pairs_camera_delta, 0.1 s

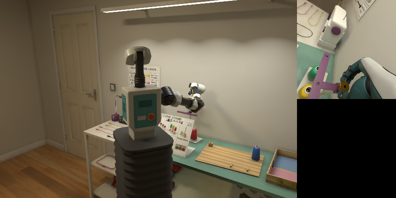R 375 82 2123, 2 97 26, -54 -21 82, 20, tips 15 23 125, 24 56 126, 7 59 125, -10 43 56, -22 42 51. Base. Camera 912, -2 -97 -26

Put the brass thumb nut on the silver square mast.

position x=+0 y=+3 z=+0 rotation rx=-0.2 ry=+0.3 rz=+0.5 grip=-15 thumb thumb_x=+2 thumb_y=+20 thumb_z=-5 index index_x=-2 index_y=-10 index_z=-4 middle middle_x=-1 middle_y=-9 middle_z=-4 ring ring_x=+0 ring_y=+0 ring_z=+0 little little_x=+1 little_y=-1 little_z=+1
